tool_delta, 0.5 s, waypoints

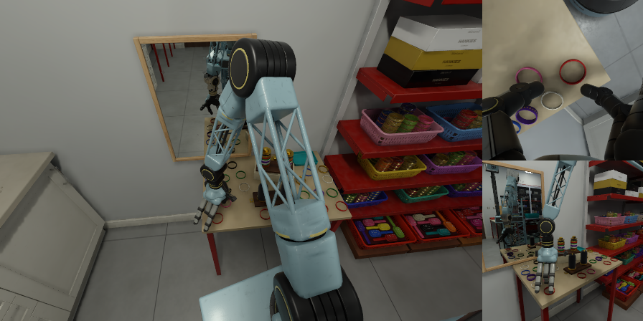R -109 886 560, 0 100 -2, -57 -2 -82, 58, tips 0 -42 166, 30 124 157, 0 39 168, -30 124 157. Base. Camera 956, 0 71 71, 100 0 0

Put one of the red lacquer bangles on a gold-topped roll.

R503521529500500500501t500500500i500500500m500500500r500500500 B500500500
